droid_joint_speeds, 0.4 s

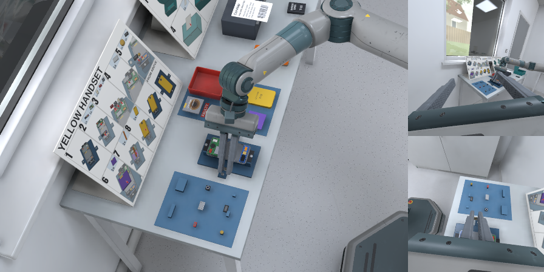R joints 80 31 -77 89 -81 68 -33, 671 -29 73, 3 56 -83, 100 -6 -1, 12. L joints 4 45 52 118 -68 79 -11, 472 463 287, 72 -69 -7, -65 -71 27, 128. Torso joints 597. Base. Camera 444 546 1407, 20 -43 -88, -96 -26 -10

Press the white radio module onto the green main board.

[-0.02, 0.07, 0.08, -0.38, 0.14, 0.16, -0.46, 0.98, 0.00, 0.00, 0.00, 0.00, 0.00, 0.00, 0.00, 0.00, 0.000, 0.000, 0.000, 0.000]
